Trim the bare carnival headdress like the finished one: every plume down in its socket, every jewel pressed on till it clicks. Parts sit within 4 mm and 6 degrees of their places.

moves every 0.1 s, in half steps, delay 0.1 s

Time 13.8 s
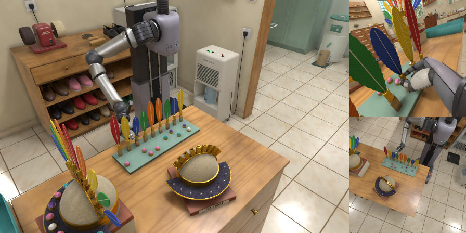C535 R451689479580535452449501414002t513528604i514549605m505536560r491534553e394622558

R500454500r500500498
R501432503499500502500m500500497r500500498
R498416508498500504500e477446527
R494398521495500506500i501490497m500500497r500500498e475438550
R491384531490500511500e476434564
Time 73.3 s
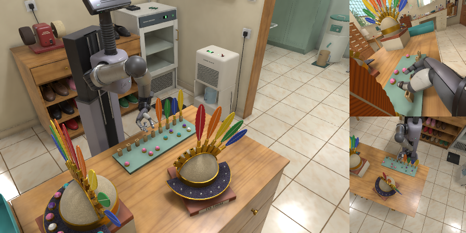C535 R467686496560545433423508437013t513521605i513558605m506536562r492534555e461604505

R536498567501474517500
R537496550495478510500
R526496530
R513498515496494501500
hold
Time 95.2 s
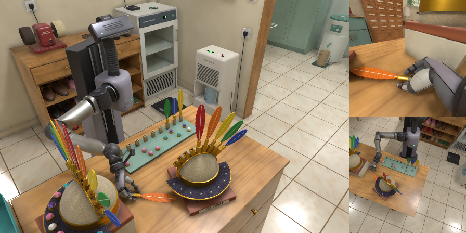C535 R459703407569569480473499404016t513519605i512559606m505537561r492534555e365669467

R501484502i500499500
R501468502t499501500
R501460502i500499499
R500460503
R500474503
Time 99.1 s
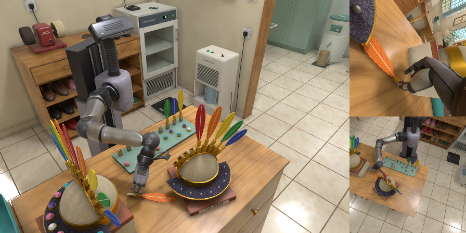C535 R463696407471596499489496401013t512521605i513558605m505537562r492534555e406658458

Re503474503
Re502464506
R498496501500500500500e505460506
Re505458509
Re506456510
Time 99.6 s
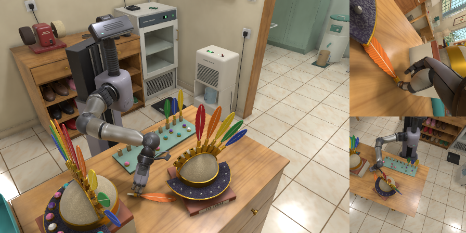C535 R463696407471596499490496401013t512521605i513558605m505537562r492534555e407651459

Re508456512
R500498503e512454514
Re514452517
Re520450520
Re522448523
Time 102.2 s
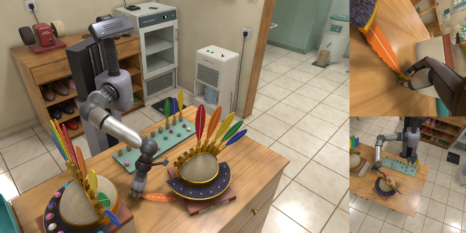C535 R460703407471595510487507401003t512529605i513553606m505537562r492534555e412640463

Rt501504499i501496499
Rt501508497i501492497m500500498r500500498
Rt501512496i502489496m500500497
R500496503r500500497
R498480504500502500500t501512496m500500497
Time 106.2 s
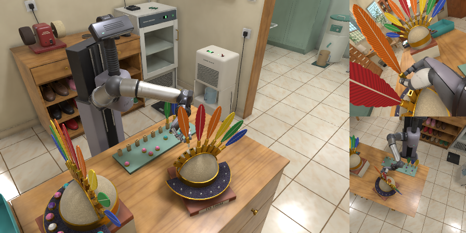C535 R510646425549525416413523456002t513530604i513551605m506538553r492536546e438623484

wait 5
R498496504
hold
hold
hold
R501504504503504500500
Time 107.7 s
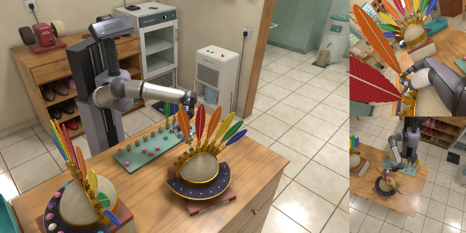C535 R511648426544525414411526463002t513530604i513551605m506538553r492536546e442626485

R505520506
R507524505
R507528505
R507528505
R504520505
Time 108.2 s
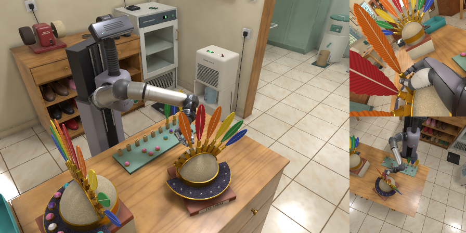C535 R512654427543526414411527464002t513530604i513551605m506538553r492536546e444628485

Rt502511497i501489497
hold
hold
hold
hold
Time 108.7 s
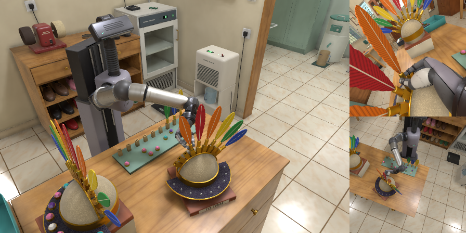C535 R513656427543526414411527463002t513530605i513551606m506538552r492536546e444628485

Rt501505498i501494498
Rt499500500i500499500
Rt500499500i500502500
Rt500498500i500503500
Rt501497500i500504500
Rt500496500
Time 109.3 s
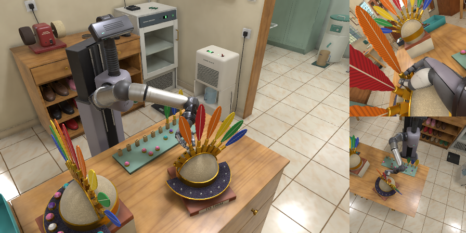C535 R513656427543526414411527463006t513528605i513555606m506538553r492536546e444628485

Rt500496500i500501500m500499502r500499502
Rm500500505r500499504
Ri500499500m500500505r500499504
Rm500500504r500499505
R493494514r500499505
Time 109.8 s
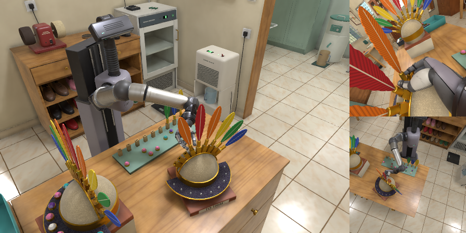C535 R513656427543526414411527463010t513524605i513556606m506537558r492535551e444628485

R481488537m500500502
R473482565503494500500t500497500i500502500
R472480587507482499500m500500502r500500501
R478484595512472498500
R487490593514462498500m500500502
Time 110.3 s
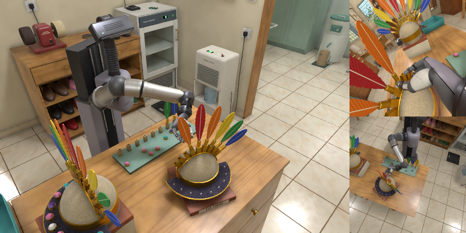C535 R509653439550528418414529457013t513521605i513557606m506537560r492534555e436621485

R497494595516458500500
R500496605515456503500
R499494619515458505500m500500501
R498494633514460507500
R493492637512464508500
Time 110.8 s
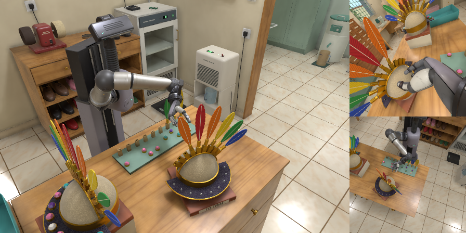C535 R509653463571537441430533437014t513521605i513558606m506537562r492534555e426615485

R487490639508468509500
R480486640505472512500
R472486640502476512500
R464486640501480510500
R459486637498484510500
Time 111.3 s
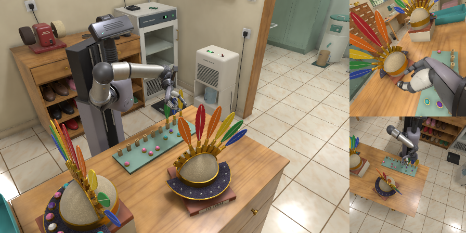C535 R505650493579544457442531425014t513521605i513558606m506537562r492534555e424609492

R458492636496486511500
R458504636495488512500
R461524630490488513500
R469548624488486513500
R480568603485488513500
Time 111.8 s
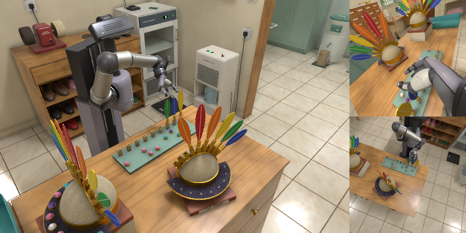C535 R496653521579549463447522418014t513521605i513558606m506537562r492534555e428604506

R491582576485490513500
R503584547485492510500
R511586525487492509500
R516584513485494507500
R518584506485494507500
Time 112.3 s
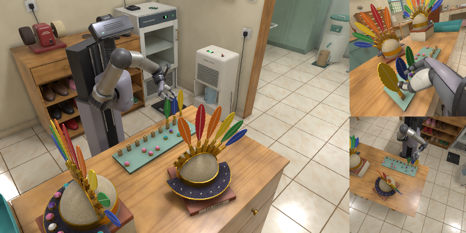C535 R496671531577550462451509413014t513521605i513558606m506537562r492534555e440607519

R518580503487496506500
R517572501490496506500
R513554502493496504500
R507530502
hold
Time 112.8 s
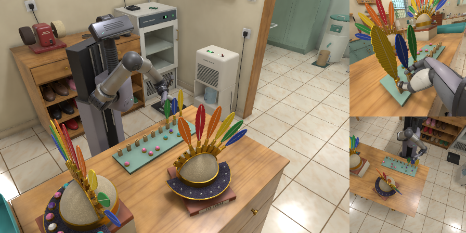C535 R500684532577550460454500411014t513521605i513558606m506537562r492534555e449613526

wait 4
R500500500
R502500499
hold
hold
hold
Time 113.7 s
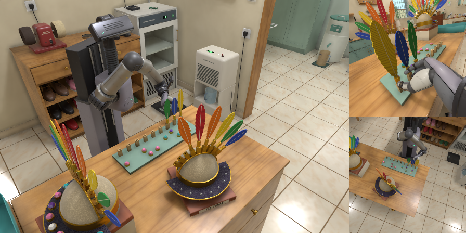C535 R500685531577550460454500411014t513521605i513558606m506537562r492534555e449614526

R506508498497504500500
R515516493495508497500
R524522488
R530522485
R522516486500502500500
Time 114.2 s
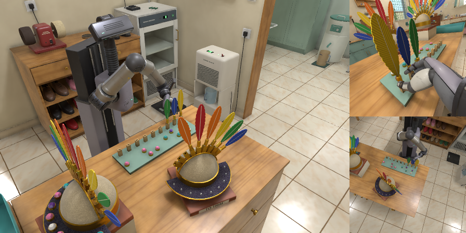C535 R503688529576548456451499413014t513521605i513558606m506537562r492534555e452616528

hold
hold
Rt500505500i500494500
Rt500506500
Ri500493500
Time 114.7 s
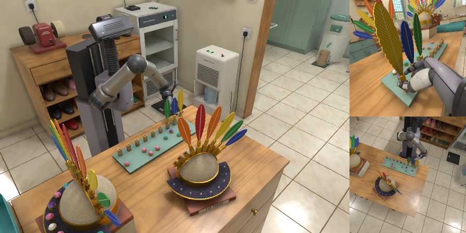C535 R505689528576548456450499413008t513524605i513554606m506537562r492534555e453617528

Rt500505500i501493500
Rt500505500i501493500
Rt500502499i501496498
Rt500507498i501492497m500500499r500500499
Rt501511496i502489495m500500497r500500497
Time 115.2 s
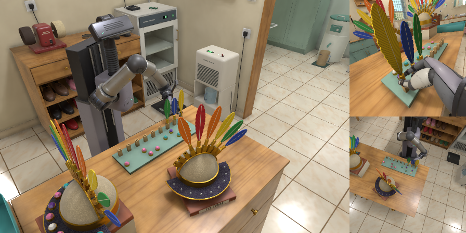C535 R505689528576548456450499413004t513526605i513549606m506537562r492534555e453617528

R501496502t501513496i502489496
R500476503t501513496i502488496m500500497
R500454503m500500497r500500498
R505434503502500499500r500500498
R518424503504500499500m500500497r500500498
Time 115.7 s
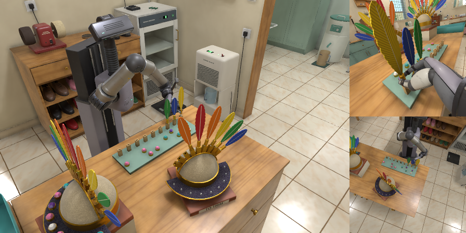C535 R505683529576548456450499413003t513527605i514549606m506537557r492534551e450615526

R547416502509502498500
R573414496513504497500t502513496m500500498r500500498
R587420473518506493500m500500498
R586430443519508492500
R564442409517510489500m500501498r500501499
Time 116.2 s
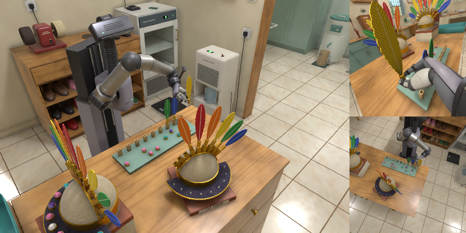C535 R519666525576550459448509415003t513527605i514549606m506537554r492534549e448612521

R539452385514512488500
R516462374510512487500
R501468368508514488500r500501499
R490474367504514489500
R482478368504514489500
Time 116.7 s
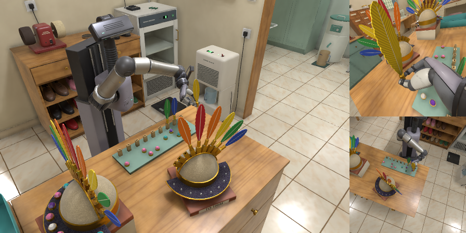C535 R523658499576547455441521422003t513527605i514549606m506538553r492536547e442612506

R475482369504512489500
R472484369502512487500
R465484369502512487500
R462486372504514486500
R459488372504514486500
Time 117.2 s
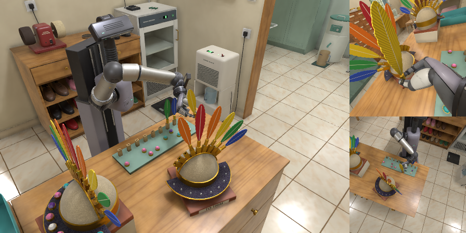C535 R517655471576542450437528428003t513527605i514549606m506538553r492536547e431612492

R459490372504512486500
R459490372504512486500
R459490372503510485500
R459490375503508485500
R459488380502506487500
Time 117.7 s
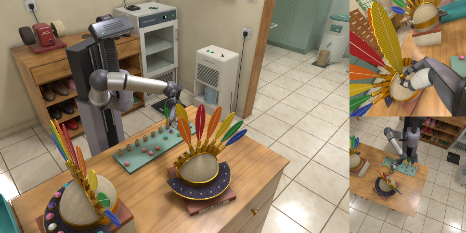C535 R509653443576536445435537434003t513528605i514549606m506538553r492536547e420616480

R463490395502506487500
R466490411502504490500t503513496
R472492427502504490500
R477494439
R486496462
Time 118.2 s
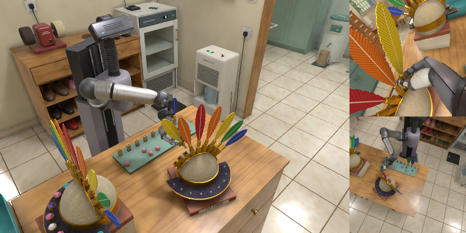C535 R502651424576531443436543437003t514528605i514549606m506538553r492536547e412621474

R493496482500500497500
hold
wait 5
R501498504
hold
hold
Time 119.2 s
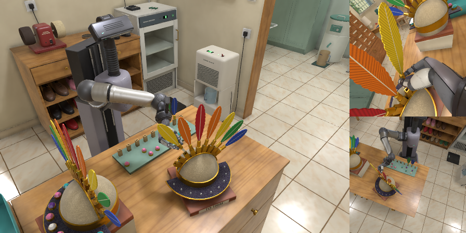C535 R501651421577530443436544437003t515528605i514549606m506538553r492536547e411622473

hold
hold
R501502504498502507500t500512496
R502506506496504511500
R504510505498506513500
R504512505498504510500
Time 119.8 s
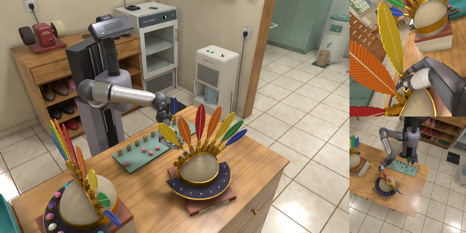C535 R502652422575533442434541438003t514528605i514549606m506538553r492536547e413621474

R507512505
R507514505
R510516505
R511520507
R512524508
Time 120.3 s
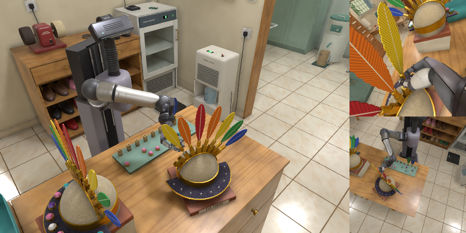C535 R503655422573535441432539438003t514528605i514549606m506538553r492536547e416622474

R512524508
R508516506
hold
hold
hold
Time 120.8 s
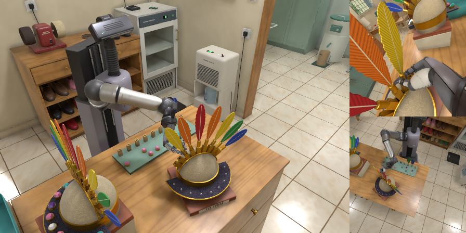C535 R505659423573535441432539438003t514528604i514549606m506538553r492536547e418622474

Rt500506498i501494498
Rt499500500i500499500
Rt500499500i500501500
Rt500497500i500503500
Rt500496500i499504500
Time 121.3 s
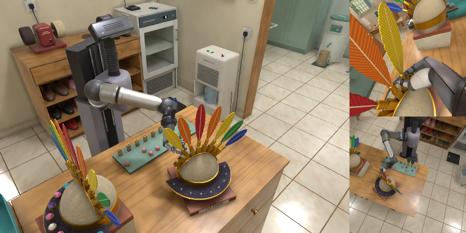C535 R505659423573535441432539438006t514526605i514551606m506538553r492536547e418622474

R501498502t499496500i499506499m500500502r500499502
Rt499499500i499504499m500499506r500499504
Rm500499504r500499505
Ri499500500m499499505r500499505
R500498503i500499500m499499504r500499504
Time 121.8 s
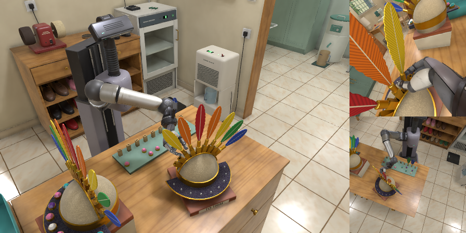C535 R505659423573535441432539438011t513523605i512556605m506537558r492534552e418622474

R491494511m500500504
R472486526m500500502
R463486550500502503500t500498500i500502500m500500502r500500501
R465496577502504509500
R482516599504504517500
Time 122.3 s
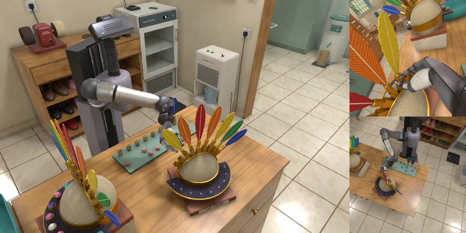C535 R500658430572536441431538439012t513522605i513557605m505536562r492534555e414620475

R498532615507504523500
R496538622508500525500
R479530623511494522500
R456522621510490518500
R439520620509488516500
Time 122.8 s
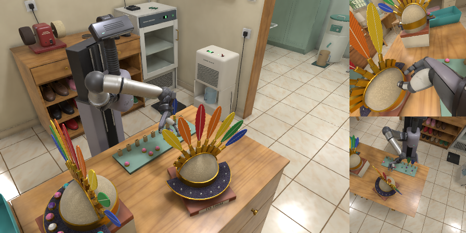C535 R496664454566550444426530440013t513521605i513558605m505536563r492534555e417615481

R435528618507490518500
R435538615504494517500
R438548616503494519500
R444552616499494517500
R451556618496492517500
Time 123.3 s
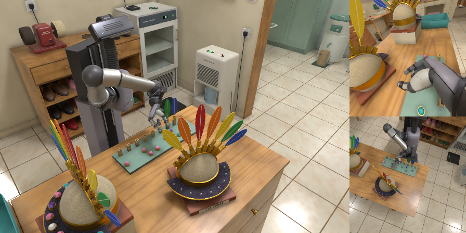C535 R483673479563559449427523436013t513521605i513558605m505536563r492534555e416610486

R460556620489490515500
R473552620485484513500
R489544617480478507500
R503534605479474503500
R514524593476472499500
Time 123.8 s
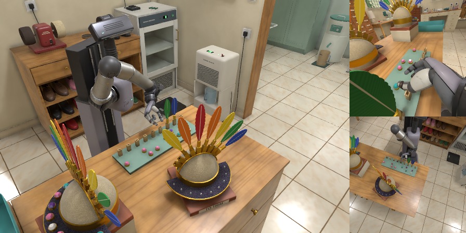C535 R478683503564557449434509426013t513521605i513558605m505536563r492534555e433607503

R521516577479474497500
R521510561482476497500
R517506541487484498500
R508502522493490498500
hold
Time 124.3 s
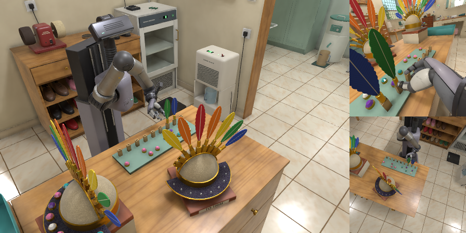C535 R482685515572550453445500416013t513521605i513558605m505536563r492534555e441608516

hold
hold
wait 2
R500500497
hold
hold
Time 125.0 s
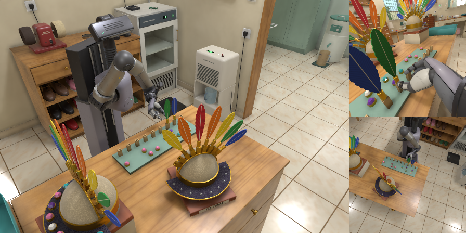C535 R482685515573550454446500416013t513521605i513558605m505536563r492534555e441608516

hold
hold
R512506495501502502500
R524514488
R530520483503504503500
R530520483
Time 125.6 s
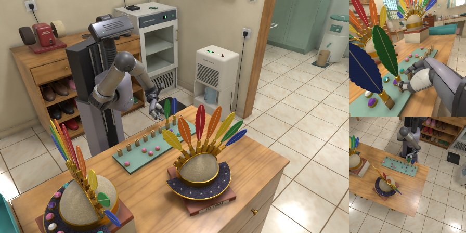C535 R485687513572551453445500416013t513521605i513558605m505536563r492534555e443610515

R519512489
hold
hold
Rt500505500i500496500
Rt500506500i500495500
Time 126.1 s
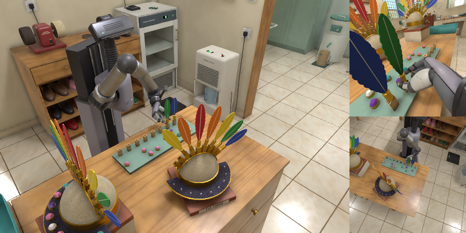C535 R487689512571552453445501417012t513522605i513557605m505536563r492534555e445611515

Ri500495500
Rt500505500i501495500
Rt500505500i501495500
Rt499503500
R501500502t500504498i500495498m500500499
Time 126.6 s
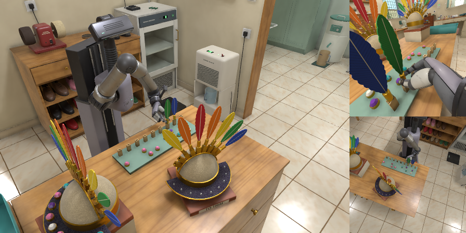C535 R487689512571552453445501417003t513528605i513551606m505536563r492534555e444611515

Rt501508497i501491497m500500498r500500498
R501496502t501512496i501489496m500500497
R500478500t501512496r500500497
R500456497500502500500t501512496i502489496m500500497
R502440487500502497500r500500498
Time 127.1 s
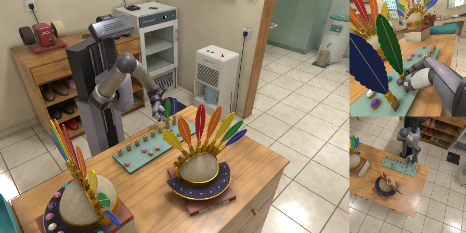C535 R487686512571552453444501417002t513529604i513550605m505537559r492534552e442610514

R505440472500504494500m500500497r500500498
R509462437501508486500
R513490405500514479500m500500497r500500498
R512514382501518473500
R510524373499518472500m500500498r500500498
